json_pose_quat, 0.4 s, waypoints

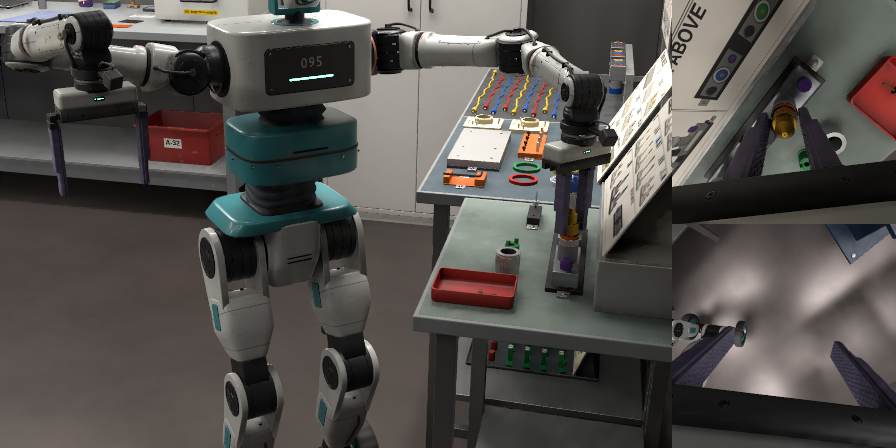R 342 -487 246, 0 0 -100, 0 -100 0, 128. L 608 322 110, 1 0 -100, 7 -100 0, 39. Base. Camera 1883 -815 771, -83 42 -37, 45 89 -1
{"right": {"position": [0.342, -0.487, 0.246], "rotation": [0.000, -1.000, 0.000, 0.000], "gripper": 0.128}, "left": {"position": [0.608, 0.322, 0.110], "rotation": [0.000, 0.999, 0.035, 0.003], "gripper": 0.039}, "base": [0.000, 0.000, 0.000]}

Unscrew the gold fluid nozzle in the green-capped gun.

{"left": {"position": [0.608, 0.321, 0.110], "rotation": [-0.001, 0.915, -0.404, 0.002]}}
